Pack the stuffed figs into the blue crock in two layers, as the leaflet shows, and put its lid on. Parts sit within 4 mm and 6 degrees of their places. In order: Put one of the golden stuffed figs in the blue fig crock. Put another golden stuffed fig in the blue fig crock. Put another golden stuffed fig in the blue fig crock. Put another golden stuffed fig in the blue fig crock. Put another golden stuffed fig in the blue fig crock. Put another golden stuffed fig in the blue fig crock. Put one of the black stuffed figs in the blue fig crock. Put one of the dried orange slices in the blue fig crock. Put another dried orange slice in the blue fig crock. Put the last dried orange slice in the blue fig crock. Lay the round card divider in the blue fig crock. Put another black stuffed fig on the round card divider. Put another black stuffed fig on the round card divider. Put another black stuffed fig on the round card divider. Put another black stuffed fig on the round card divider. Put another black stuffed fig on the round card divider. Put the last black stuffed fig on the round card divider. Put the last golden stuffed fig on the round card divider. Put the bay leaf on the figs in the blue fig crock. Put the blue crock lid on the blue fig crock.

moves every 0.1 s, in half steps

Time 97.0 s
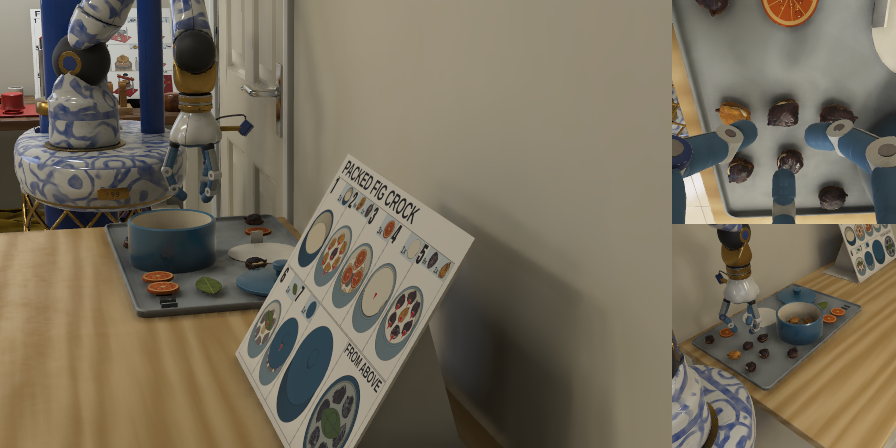C515 R441622736500600500471500404038t500470647i522513646m478513646e419500787

Rt500502500i499500500m501500500
Rm501500500
Rt500501500i500499500m500500499
R500502500t500502500i501501500m498501500
R500518500500502500500
R501536498500506500500t500501500
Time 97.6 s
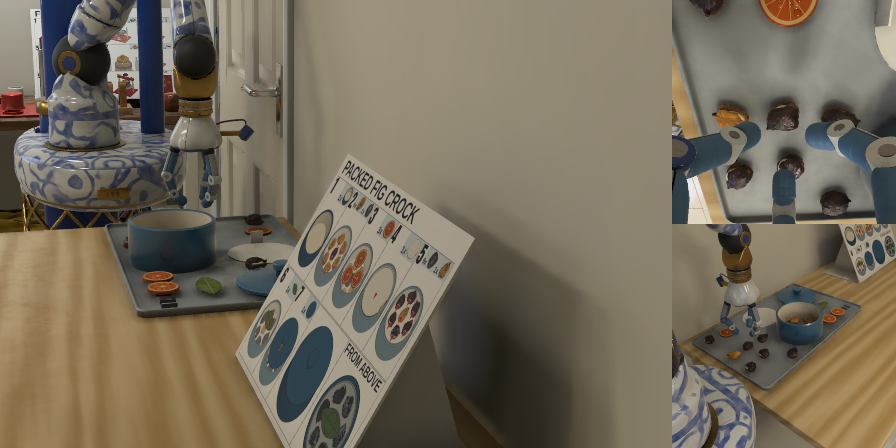C515 R441625736500600500470500405037t500473647i523513646m477513646e421501785

R504546498500506500500
R501546498498504499500
R500540500498502499500
R500534500
R500520500
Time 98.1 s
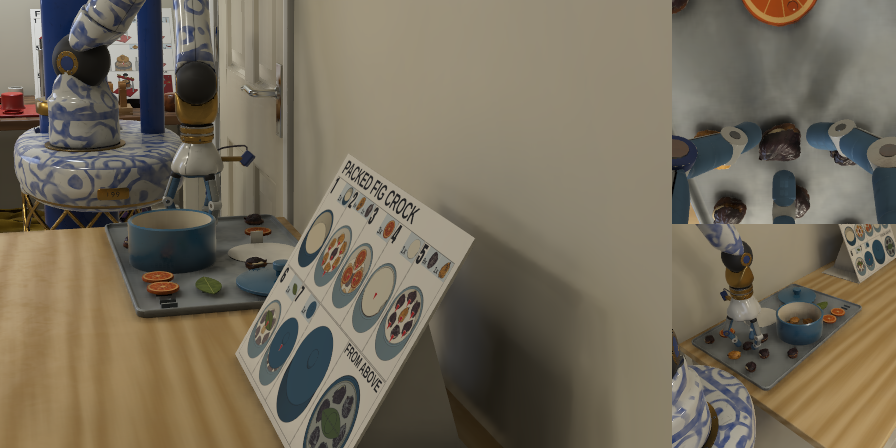C515 R442636735500600500467500406038t500473647i523514646m477514646e426507780

R499506502500500500500
hold
R500500500
Rt500503500i499499500m502499500
Rt500505500i497498500m504498500
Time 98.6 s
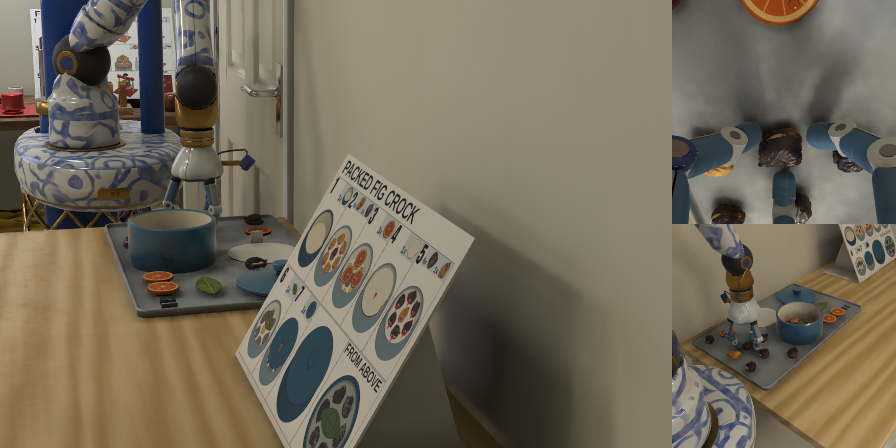C515 R441637735500600500467500406037t500474647i523514646m477513646e427508779

Rt500505500
Rt500505500i497498500m504498500
Rt500505500i497498500m504497500
Rt500505500i497498500m504497500
Rt500499500i497498501m499500500
